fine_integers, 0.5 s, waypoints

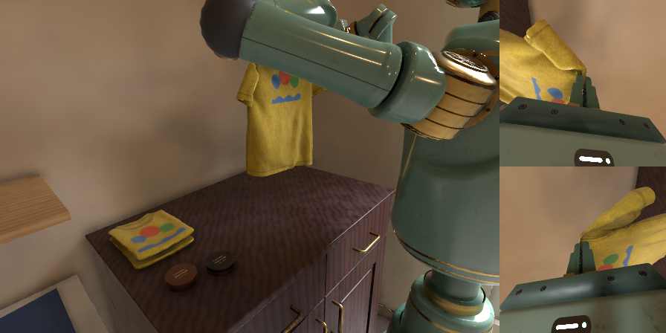R 507 -136 494, 93 14 -35, -34 -5 -94, 3. L 509 118 494, 93 -13 -35, 35 -4 94, 4. Base. Camera -78 726 487, 69 -63 -35, -69 -72 -6
50699,-13629,49354,-15485,13351,-9347,265,50913,11786,49411,15415,13508,9288,362,0,0,0

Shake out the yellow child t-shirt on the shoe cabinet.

55156,-14218,50837,-16120,14016,-8910,490,55330,12338,50865,16082,14088,8796,561,0,19,0
